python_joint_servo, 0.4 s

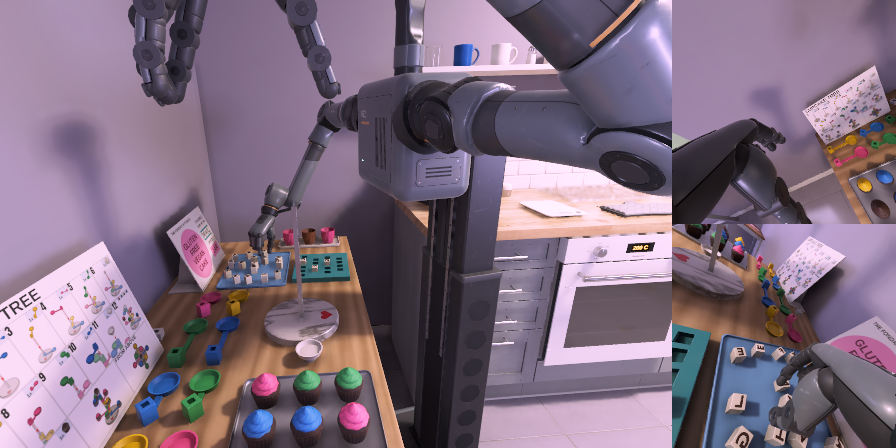R joints 15 94 -75 96 3 21 53, 392 -433 68, 0 0 -100, 71 70 0, 16, tips 16 24 123, 26 69 125, 6 43 75, -13 40 66. L joints -23 81 67 122 95 -97 20, 391 463 571, 0 0 -100, -100 0 0, 96, tips 17 13 122, 29 -106 123, 6 -107 125, -18 -107 121. Torso joints 790. Base. Camera 395 752 549, -21 -93 -31, -97 23 -3
right.servo_j([0.255, 1.637, -1.303, 1.669, 0.060, 0.375, 0.932])
right.gripper.move(0.016)
right.move_thumb(0.016, 0.024, 0.123)
right.move_index(0.026, 0.069, 0.125)
right.move_middle(0.006, 0.043, 0.075)
right.move_ring(-0.013, 0.040, 0.066)
left.servo_j([-0.398, 1.418, 1.161, 2.127, 1.653, -1.688, 0.353])
left.gripper.move(0.096)
left.move_thumb(0.017, 0.013, 0.122)
left.move_index(0.029, -0.106, 0.123)
left.move_middle(0.006, -0.107, 0.125)
left.move_ring(-0.018, -0.107, 0.121)
torso.move(0.790)
base.move(0.000, 0.000, 0.000)

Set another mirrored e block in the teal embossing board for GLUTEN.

right.servo_j([0.477, 1.482, -1.423, 1.425, -0.007, 0.361, 1.195])
left.servo_j([-0.398, 1.416, 1.163, 2.128, 1.653, -1.690, 0.352])
